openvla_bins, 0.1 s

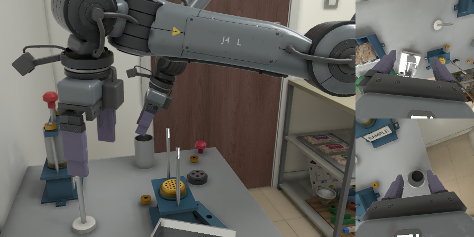R -105 21 997, -42 86 29, -6 -35 94, 61. L -130 48 527, -5 90 43, 20 -41 89, 94. Camera 496, -1 -94 -35

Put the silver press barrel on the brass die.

128 130 129 128 128 128 199 128 128 128 128 128 128 255
